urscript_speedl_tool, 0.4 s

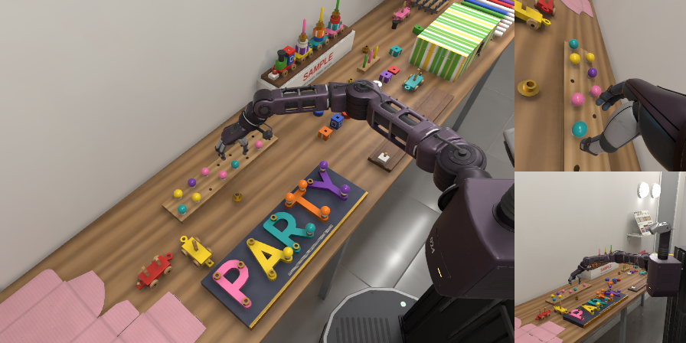R -77 906 773, 0 100 0, -98 0 -21, 53, tips 13 6 105, 20 72 105, 6 72 105, -8 33 55, -18 32 50. Base. Camera 994, 0 79 61, 100 1 0

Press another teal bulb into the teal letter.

speedl(in_tool([-0.001, 0.001, 0.079, 0.00, 0.00, 0.00]), a=5)
rq_move(137)
set_thumb([0.000, 0.013, 0.000])
set_index([0.000, -0.017, 0.000])
set_middle([0.000, -0.017, 0.000])
set_ring([0.000, 0.000, 0.000])
set_little([0.000, 0.000, 0.000])
set_base([0.000, 0.000, 0.000])
